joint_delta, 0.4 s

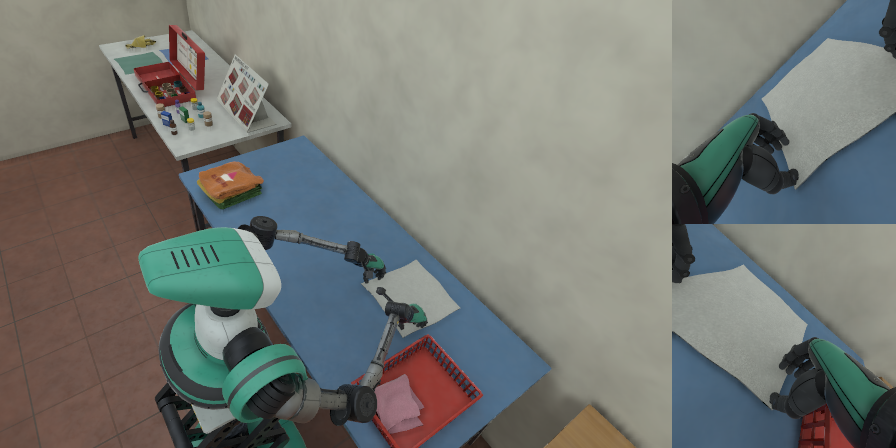R joints 51 20 -45 74 22 -65 35, 649 -119 45, 3 0 -100, 100 3 3, 38, tips 15 20 124, 21 73 125, 4 73 125, -13 74 122, -27 76 110. L joints 75 27 -84 67 48 -49 44, 666 113 44, 2 0 -100, -99 14 -2, 39, tips 15 -20 125, 21 -74 125, 4 -74 125, -13 -74 122, -27 -76 109. Torso joints 260. Base. Camera -141 -636 1395, 44 56 -70, 83 -56 7

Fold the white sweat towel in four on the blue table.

R496492496481489519504501t500500500i500500500m500500499r500500500l500500500 L489486500473489518504501t500500500i500499500m500500500r500499500l500499500
